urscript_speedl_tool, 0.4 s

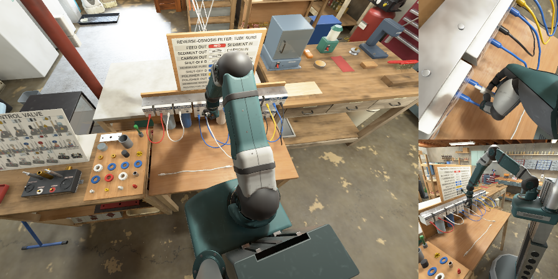R -22 780 645, -62 76 16, 78 63 2, 1, tips 17 35 106, 19 56 108, 7 45 63. Base. Head -18 58. Camera 980, 0 85 53, 100 0 0

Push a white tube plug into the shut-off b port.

speedl(in_tool([0.004, 0.002, 0.003, -0.01, -0.01, 0.01]), a=5)
rq_move(255)
set_thumb([-0.001, -0.027, 0.017])
set_index([-0.005, 0.022, 0.020])
set_middle([0.000, 0.002, -0.002])
set_base([0.000, 0.000, 0.000])
set_head([0.00, 0.00])
